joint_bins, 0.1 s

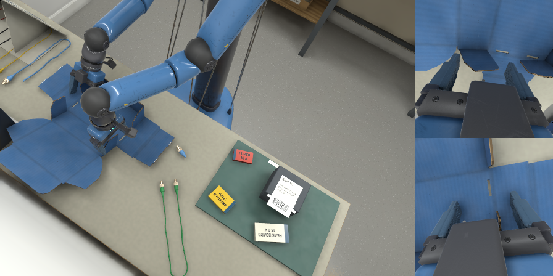R joints -10 -5 96 -3 -58 5, 517 -147 840, 55 6 -83, 11 -99 0, 92. L joints -16 28 69 0 -97 -69, 577 72 892, -1 0 -100, -100 -9 1, 85. Torso joints 757. Base. Camera 758 469 1754, -41 -18 -89, -62 77 13

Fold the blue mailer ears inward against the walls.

128 128 128 128 128 128 251 127 125 132 128 127 129 231 128 128 128 128
